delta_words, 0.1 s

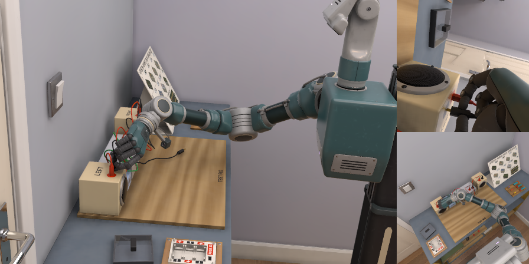R -198 639 1287, -81 47 -35, 38 -3 -92, 1, tips 17 35 106, 22 56 108, 7 45 63, -10 43 56, -22 42 51. Base. Camera 776, 2 38 92, 100 -6 0

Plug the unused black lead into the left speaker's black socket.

R left 1 tipaway 0 close 1t501499500i498500500m500500500r500500500l500500500 B500500500
